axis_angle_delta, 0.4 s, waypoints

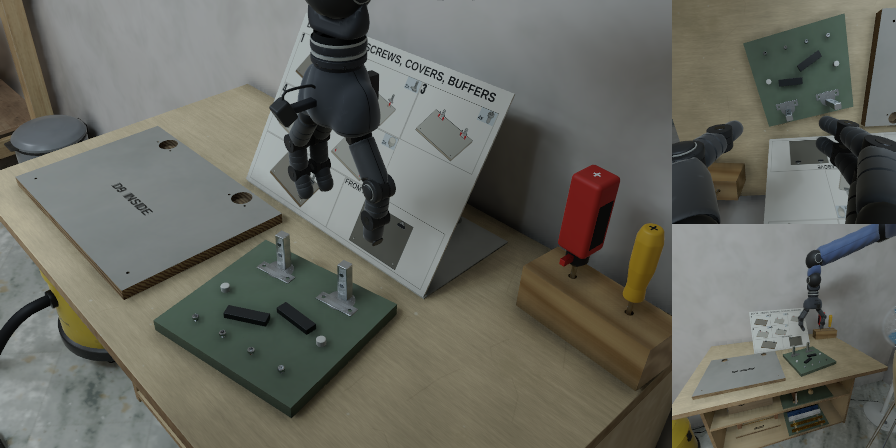R 586 -355 190, -1 0 -100, 59 81 0, 99, tips 0 -66 177, 15 55 178, -15 55 178. Base. Camera -70 -589 662, 76 28 -59, 33 -94 -1

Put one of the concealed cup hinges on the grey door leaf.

position: 2.2 -0.1 -2.6; rotation: 0.00 -0.08 -1.00 4.9; gripper: 6.6; thumb: 0.0 1.5 0.0; index: 0.0 -2.0 -1.5; middle: 0.0 -2.0 -1.5
base: 0.0 0.0 0.0
